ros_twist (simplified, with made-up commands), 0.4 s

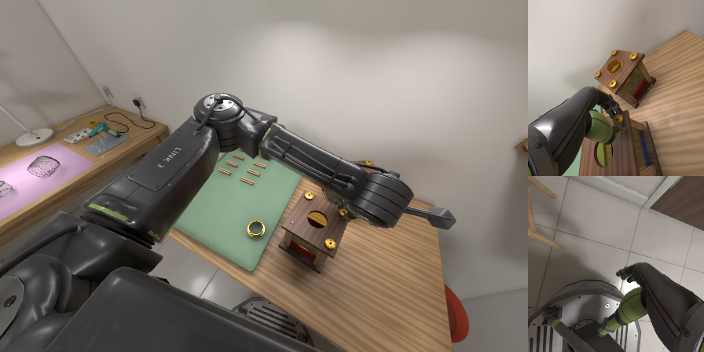R -63 -312 444, 37 52 -77, -37 -67 -64, 96, tips 15 -12 123, 21 106 124, 4 106 125, -13 107 122, -28 104 102. L 390 -101 1016, 0 1 -100, -100 0 0, 16, tips 17 -32 124, 23 -63 125, 5 -64 124, -10 -40 61, -21 -39 55. Base. Head 19 48. Camera 94 23 1424, 63 22 -74, 32 -95 0

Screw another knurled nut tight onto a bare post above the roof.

right_twist: {linear: {x: 0.000, y: 0.001, z: 0.001}, angular: {x: 0.00, y: 0.00, z: 0.00}}
right_gripper: {position: 0.096}
right_thumb: {thumb_x: 0.000, thumb_y: 0.000, thumb_z: 0.000}
right_index: {index_x: 0.000, index_y: 0.000, index_z: 0.000}
right_middle: {middle_x: 0.000, middle_y: 0.000, middle_z: 0.000}
right_ring: {ring_x: 0.000, ring_y: 0.000, ring_z: 0.000}
right_little: {little_x: 0.000, little_y: 0.000, little_z: 0.000}
left_twist: {linear: {x: -0.001, y: 0.003, z: 0.000}, angular: {x: 0.00, y: 0.01, z: -1.73}}
left_gripper: {position: 0.002}
left_thumb: {thumb_x: -0.006, thumb_y: 0.024, thumb_z: 0.014}
left_index: {index_x: 0.002, index_y: -0.012, index_z: 0.005}
left_middle: {middle_x: 0.002, middle_y: -0.010, middle_z: 0.007}
left_ring: {ring_x: 0.000, ring_y: 0.000, ring_z: -0.004}
left_little: {little_x: -0.002, little_y: -0.002, little_z: -0.007}
cmd_vel: {linear: {x: 0.000, y: 0.000}, angular: {z: 0.000}}
head: {pan: 0.00, tilt: 0.00}
